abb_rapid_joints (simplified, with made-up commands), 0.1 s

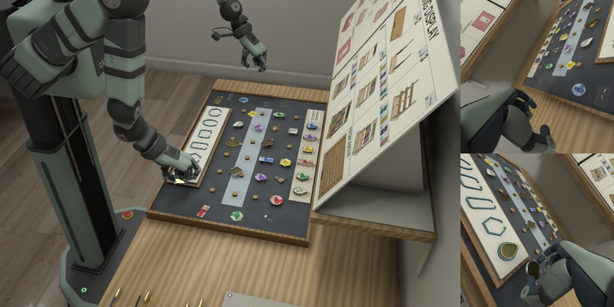R joints 131 -5 -12 144 -30 46 -29, 372 -184 56, 0 -1 -100, 97 22 0, 17, tips 14 19 91, 14 59 91, 5 38 54, -9 35 49. L joints 153 72 7 122 28 7 -76, 439 330 83, 0 2 -100, -92 38 0, 23, tips 13 -15 90, 13 -64 91, 5 -37 63, -8 -34 56. Torso joints 764. Base. Camera 705 -895 805, -21 73 -65, 97 26 -3
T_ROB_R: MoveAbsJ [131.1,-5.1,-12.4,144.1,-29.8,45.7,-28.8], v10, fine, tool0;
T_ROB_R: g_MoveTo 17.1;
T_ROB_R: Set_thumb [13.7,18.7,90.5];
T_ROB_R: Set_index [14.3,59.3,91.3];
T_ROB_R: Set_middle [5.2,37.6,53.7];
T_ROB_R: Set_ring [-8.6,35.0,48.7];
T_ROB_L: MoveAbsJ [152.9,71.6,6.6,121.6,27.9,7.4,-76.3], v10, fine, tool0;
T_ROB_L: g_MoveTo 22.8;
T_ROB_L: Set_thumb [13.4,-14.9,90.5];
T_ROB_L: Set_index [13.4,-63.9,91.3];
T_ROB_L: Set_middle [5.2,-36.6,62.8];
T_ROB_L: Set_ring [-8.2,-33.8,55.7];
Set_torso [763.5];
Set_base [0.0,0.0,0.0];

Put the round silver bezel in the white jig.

T_ROB_R: MoveAbsJ [131.5,-3.5,-8.0,141.5,-34.8,37.9,-47.3], v300, fine, tool0;
T_ROB_R: g_MoveTo 2.0;
T_ROB_R: Set_thumb [13.6,22.0,89.3];
T_ROB_R: Set_index [15.0,54.7,89.9];
T_ROB_R: Set_middle [5.2,37.7,53.8];
T_ROB_L: MoveAbsJ [153.5,71.8,6.3,121.8,28.2,7.4,-76.4], v30, fine, tool0;
T_ROB_L: g_MoveTo 23.2;
T_ROB_L: Set_thumb [13.5,-14.8,90.5];
T_ROB_L: Set_index [13.3,-64.1,91.3];
T_ROB_L: Set_middle [5.3,-36.6,63.2];
T_ROB_L: Set_ring [-8.9,-33.8,55.2];
